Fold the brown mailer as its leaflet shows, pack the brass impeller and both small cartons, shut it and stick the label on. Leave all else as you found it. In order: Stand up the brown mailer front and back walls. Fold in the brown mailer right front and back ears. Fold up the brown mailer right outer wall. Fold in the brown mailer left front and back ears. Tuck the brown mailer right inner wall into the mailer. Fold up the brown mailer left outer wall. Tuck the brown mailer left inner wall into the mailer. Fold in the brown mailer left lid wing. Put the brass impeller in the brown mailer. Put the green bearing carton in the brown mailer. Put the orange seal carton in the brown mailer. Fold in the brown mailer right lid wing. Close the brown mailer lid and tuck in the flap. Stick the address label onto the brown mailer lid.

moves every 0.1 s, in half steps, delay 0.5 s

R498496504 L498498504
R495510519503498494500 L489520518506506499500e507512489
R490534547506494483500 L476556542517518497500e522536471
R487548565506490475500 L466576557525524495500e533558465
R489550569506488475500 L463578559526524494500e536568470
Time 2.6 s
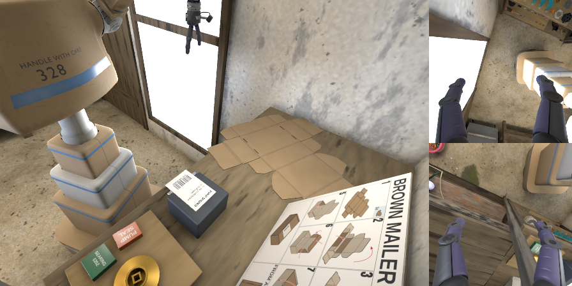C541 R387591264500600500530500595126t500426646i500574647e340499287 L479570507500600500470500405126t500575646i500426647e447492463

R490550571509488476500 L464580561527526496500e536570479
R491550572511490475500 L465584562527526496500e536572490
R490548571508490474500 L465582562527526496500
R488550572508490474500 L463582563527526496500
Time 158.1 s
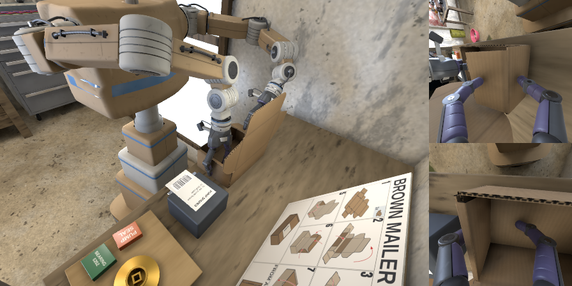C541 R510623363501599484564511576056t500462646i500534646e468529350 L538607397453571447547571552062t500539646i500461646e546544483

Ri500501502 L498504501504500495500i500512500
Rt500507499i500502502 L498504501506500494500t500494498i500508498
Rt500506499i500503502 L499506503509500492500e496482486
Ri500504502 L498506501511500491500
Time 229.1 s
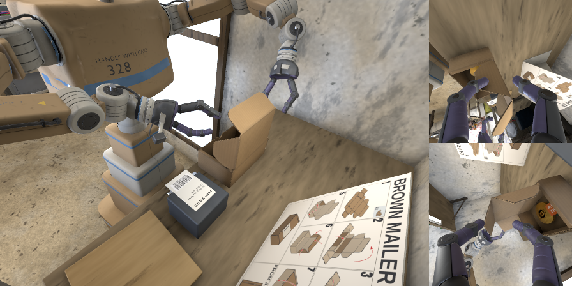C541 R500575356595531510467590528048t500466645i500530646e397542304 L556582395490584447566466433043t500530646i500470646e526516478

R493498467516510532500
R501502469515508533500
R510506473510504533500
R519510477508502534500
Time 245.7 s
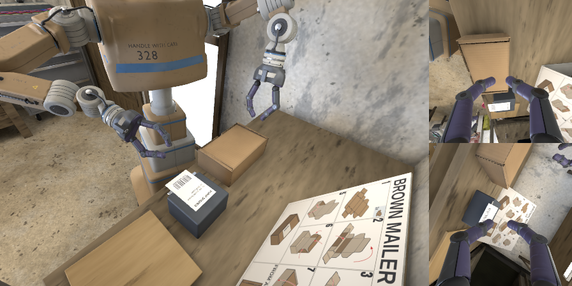C541 R470594351585532459541410515024t500479646i500520647e354562373 L539582383489597477575493435018t500518646i500483647e549509456

R502518499516526484500e531544510
R502540499511518487500e528548516
R501556502
R499540503
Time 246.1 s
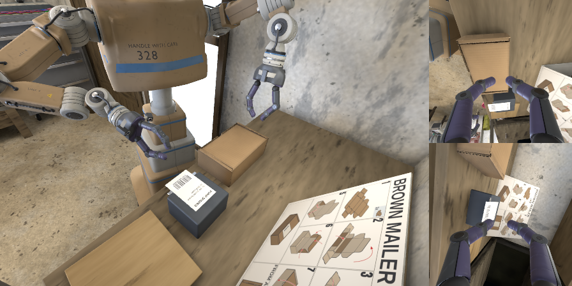C541 R471595350581528448530405495024t500479646i500520647e357570374 L539582383489597477575493435018t500518646i500483647e549509456

R499512503500502500500
hold
hold
hold
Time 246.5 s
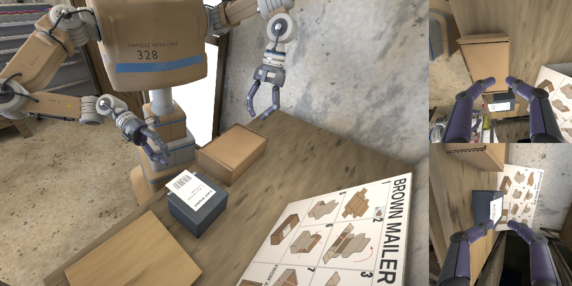C541 R471603349576526440521404484024t500479646i500520647e362579377 L539582383489597477575493435018t500518646i500483647e549509455

hold
R502496503 L501498502
L501498502500498500500
hold
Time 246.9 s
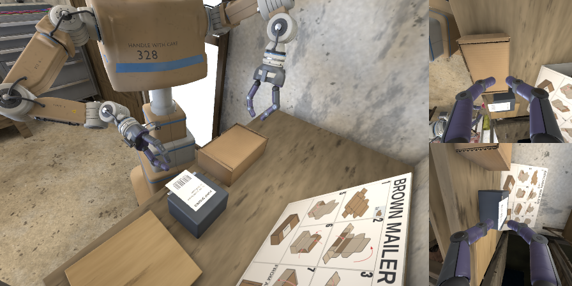C541 R471605349575526440520404483024t500479646i500520647e363580378 L539582383489597477575493435018t500518646i500483647e549509455

L499498503500500500500
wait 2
R513502490t500503499i500496499
R525506476t500513495i500481493
R531508473500502500500t500505499i500493498
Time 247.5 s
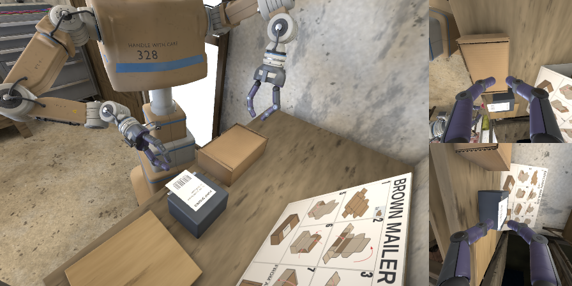C541 R471605349575526440520404483024t500479646i500520647e363580378 L539582383490597477576493435018t500518646i500483647e549509455

R527510475t500514494i500480491
R527508475500502500500t500499501i500500501
R525506476t500495503i500508504
R515502486i500512506
R509500495t500494503
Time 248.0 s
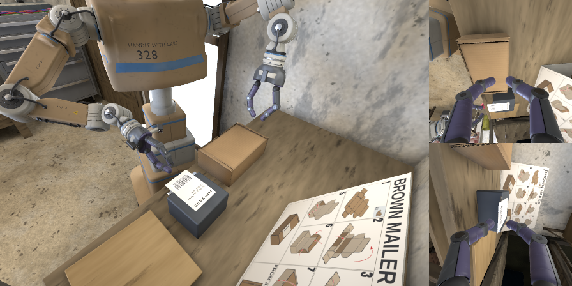C541 R475607345575526439520403484008t500487644i500511644e367581377 L539582383490597477576493435018t500518646i500483647e549509455

hold
hold
hold
hold
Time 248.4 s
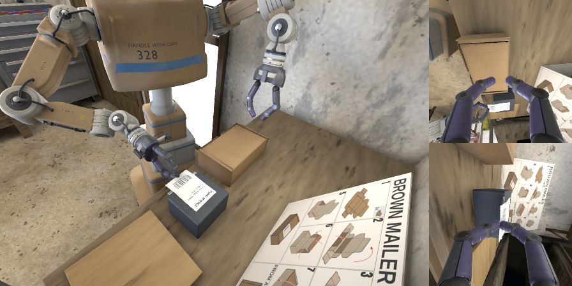C541 R480609339574526438520403483007t500487645i500510644e372581376 L539582383490597477576493435018t500518646i500483647e549509455

hold
hold
hold
Rt500505500i500494500
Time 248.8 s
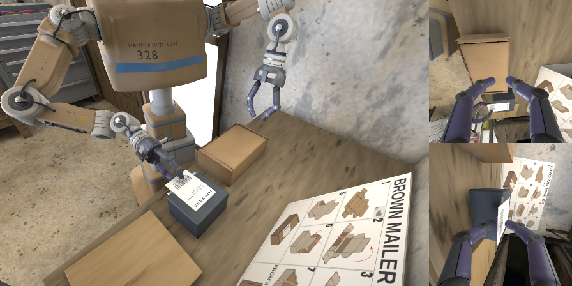C541 R481609339574526438520403483016t500483646i500516647e372581376 L539582383490597477576493435018t500518646i500483647e549509455

hold
Rt500505500
Rt500505500i500494500
Rt500505500i500494500
Rt500505500i500494500
R498490504t500501500i500497499
R498478504t500512494i500482490
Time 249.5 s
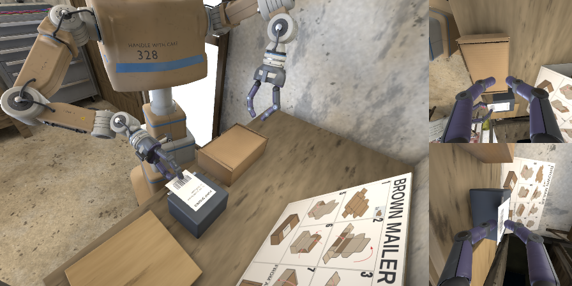C541 R481609339574526438520404483008t500487646i500512647e372581376 L539582383490597477576493435018t500518646i500483647e549509455

R496466505t500523486i500467477
R493458508t500530480i500460468e493478488
R491450512t500528481i500462470e490474487
R488448512i500461470e488476488
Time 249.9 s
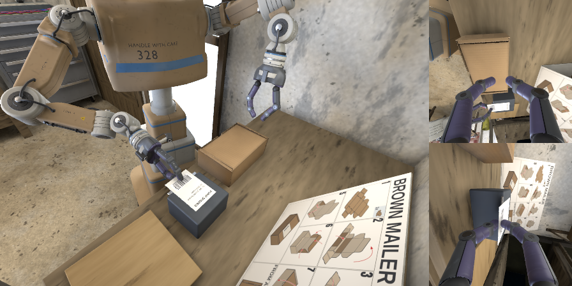C541 R481609339574526438520404483000t500492647i500507648e372581376 L539582383490597477576493435018t500518646i500483647e549509455

R484442516e485474490
R478436522e479470492
R481448518e483476494
R490476511e494488497
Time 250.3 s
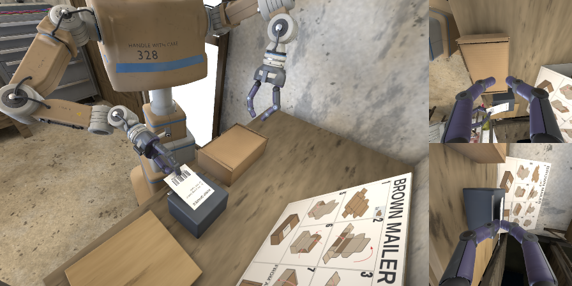C541 R480602340574526438520404483000t500494645i500504645e370577374 L539582383490597477576493435018t500518646i500483647e549509455

Re501496497
hold
hold
hold
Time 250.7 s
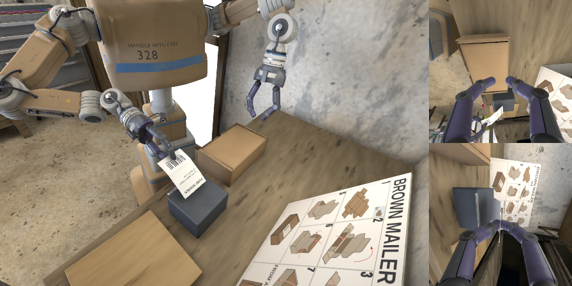C541 R476589343574526438520403483000t500494645i500504645e365571372 L539582383490597477576493435018t500518646i500483647e549509455

hold
R502496503
hold
hold
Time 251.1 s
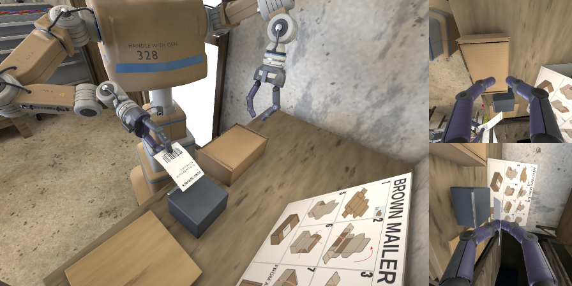C541 R475588344574526438520404483000t500494645i500504645e365571372 L539583383490597477576493435018t500518646i500483647e549509455

hold
R530498531 L489522493t500499500i500501500
R560498560 L482542485
R573500569500502500500e607542505 L489532490
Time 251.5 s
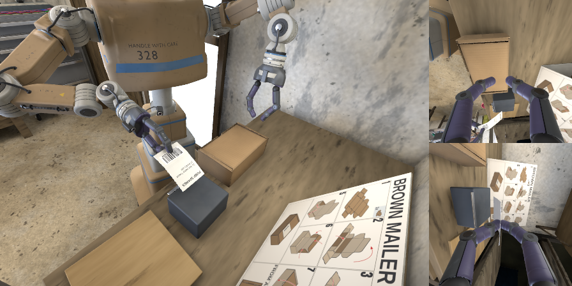C541 R475588344574526438520404483000t500494645i500504645e365571372 L539582383490597477576493435018t500518646i500483647e549509455

R574500571e621530508
R572498572e628514513 L499498503
R571498570
R574498571
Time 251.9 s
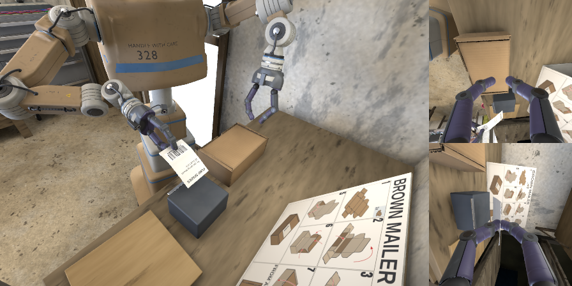C541 R484588352574526439520404483000t500494645i500504645e373575372 L537588381489597477576493435016t500517646i500484647e548512453

R571498570
R569498571
R565498568i500462471
R539496542500502500500
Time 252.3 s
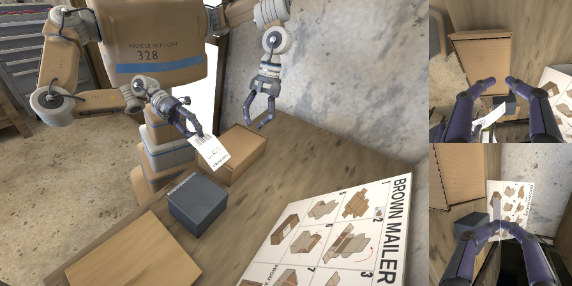C541 R498588365574527438520404483000t500494645i500504645e400579375 L537589380490597477576493435016t500517646i500484647e548513452

R506496515
hold
hold
hold
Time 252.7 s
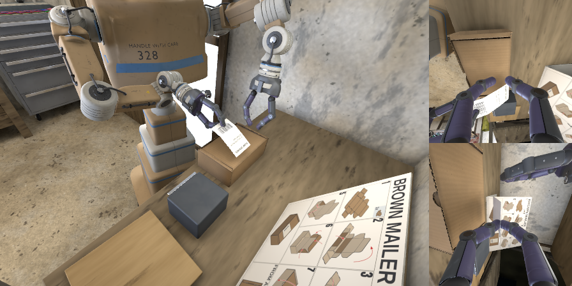C541 R514589379574526438520403483000t500494645i500504645e423578386 L537589380489597477576493435016t500517646i500484647e548513452

hold
L497496502
R493496504
hold
